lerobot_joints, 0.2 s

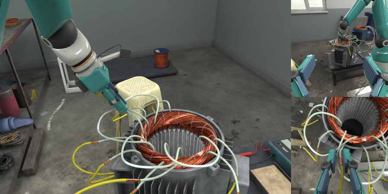R joints 20 5 131 -70 48 125, 338 -450 413, 3 -47 -88, -100 4 -5, 15. L joints 3 26 85 57 95 66, 465 70 673, -22 -96 -16, -97 23 -4, 96. Torso joints 515. Camera -175 -411 739, 84 -17 -52, -23 -97 -4
{"right_j1.pos": 19.8, "right_j2.pos": 5.5, "right_j3.pos": 131.2, "right_j4.pos": -70.0, "right_j5.pos": 47.6, "right_j6.pos": 125.2, "right_grip.pos": 15, "left_j1.pos": 3.0, "left_j2.pos": 25.8, "left_j3.pos": 85.2, "left_j4.pos": 57.2, "left_j5.pos": 94.5, "left_j6.pos": 65.9, "left_grip.pos": 100, "t1.pos": 515.3}

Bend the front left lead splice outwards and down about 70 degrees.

{"right_j1.pos": 19.8, "right_j2.pos": 5.5, "right_j3.pos": 131.2, "right_j4.pos": -69.9, "right_j5.pos": 47.7, "right_j6.pos": 125.2, "right_grip.pos": 6, "left_j1.pos": 3.0, "left_j2.pos": 25.8, "left_j3.pos": 85.2, "left_j4.pos": 57.2, "left_j5.pos": 94.5, "left_j6.pos": 65.9, "left_grip.pos": 100, "t1.pos": 515.3}
